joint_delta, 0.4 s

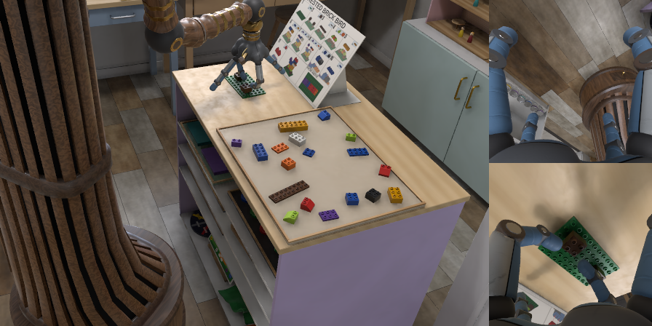R joints -38 24 53 73 -20 -89 -69, 673 -214 820, 0 -1 -100, 55 83 -1, 41, tips 0 -30 163, 145 0 159, 0 31 163, -146 0 158. L joints -32 24 105 69 -26 -64 85, 429 493 640, 0 0 -100, 85 -53 0, 195, tips 0 110 179, 110 0 179, 0 -110 179, -110 0 179. Torso joints 572. Base. Camera -848 -930 1787, 71 33 -62, 46 -89 5

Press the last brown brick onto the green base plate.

R494492497509510495485501t500499500i500500500m500500500 B500500500
